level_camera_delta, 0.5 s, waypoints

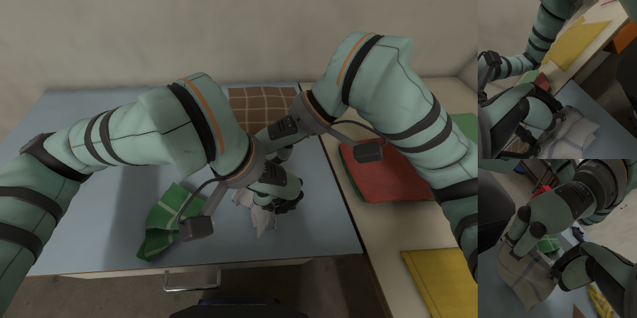R 48 303 192, 0 100 0, -100 0 -6, 0, tips 13 38 101, 15 50 104, 3 50 104. L 53 302 118, 0 100 0, -100 0 -6, 0, tips 12 -37 102, 17 -47 105, 3 -45 104. Base. Head 0 38. Camera 567, 0 82 58, 100 0 0

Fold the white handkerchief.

R504510501499500517500t503521488i501482492m501492496 L504510500499500516500t505474485i499520490m501508496 B500500500 E501500
